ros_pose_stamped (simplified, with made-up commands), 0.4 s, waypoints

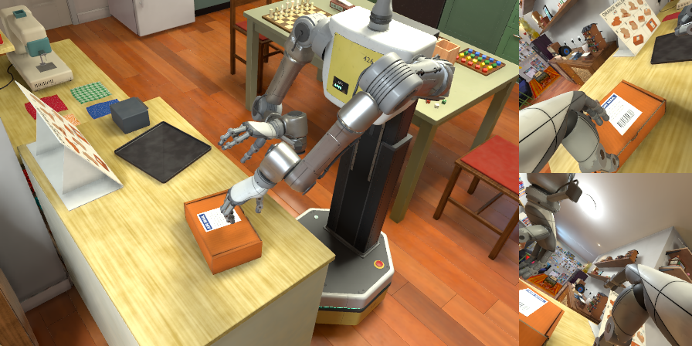R 509 -139 177, 76 -23 -61, 58 -16 79, 104, tips 9 -10 133, 25 108 136, 7 113 135, -11 43 71. L 623 40 133, -13 -2 -99, -84 53 10, 62, tips 12 -12 134, 25 -90 136, 7 -90 136, -12 -91 132. Camera 1231 710 1096, -52 -53 -67, -74 68 4
right_pose: {position: {x: 0.5093, y: -0.1392, z: 0.1772}, orientation: {x: 0.717, y: 0.538, z: 0.261, w: 0.358}}
right_gripper: {position: 0.1037}
right_thumb: {thumb_x: 0.0088, thumb_y: -0.0098, thumb_z: 0.1328}
right_index: {index_x: 0.0254, index_y: 0.1076, index_z: 0.1363}
right_middle: {middle_x: 0.0069, middle_y: 0.1128, middle_z: 0.1353}
right_ring: {ring_x: -0.0107, ring_y: 0.0433, ring_z: 0.0709}
left_pose: {position: {x: 0.6232, y: 0.0398, z: 0.1327}, orientation: {x: 0.486, y: -0.872, z: -0.024, w: 0.064}}
left_gripper: {position: 0.0618}
left_thumb: {thumb_x: 0.0123, thumb_y: -0.0122, thumb_z: 0.1339}
left_index: {index_x: 0.0251, index_y: -0.0899, index_z: 0.1358}
left_middle: {middle_x: 0.0067, middle_y: -0.0904, middle_z: 0.1358}
left_ring: {ring_x: -0.0117, ring_y: -0.0909, ring_z: 0.1316}

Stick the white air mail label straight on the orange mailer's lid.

right_pose: {position: {x: 0.5100, y: -0.1386, z: 0.1765}, orientation: {x: 0.717, y: 0.538, z: 0.260, w: 0.359}}
right_thumb: {thumb_x: 0.0086, thumb_y: -0.0091, thumb_z: 0.1330}
right_index: {index_x: 0.0259, index_y: 0.1121, index_z: 0.1355}
right_middle: {middle_x: 0.0068, middle_y: 0.1130, middle_z: 0.1353}
right_ring: {ring_x: -0.0107, ring_y: 0.0435, ring_z: 0.0706}
left_pose: {position: {x: 0.6460, y: 0.1187, z: 0.1609}, orientation: {x: 0.485, y: -0.872, z: -0.025, w: 0.066}}
left_gripper: {position: 0.0940}
left_thumb: {thumb_x: 0.0092, thumb_y: 0.0054, thumb_z: 0.1340}
left_index: {index_x: 0.0251, index_y: -0.1068, index_z: 0.1358}
left_middle: {middle_x: 0.0068, middle_y: -0.1069, middle_z: 0.1359}
left_ring: {ring_x: -0.0117, ring_y: -0.1076, ring_z: 0.1317}
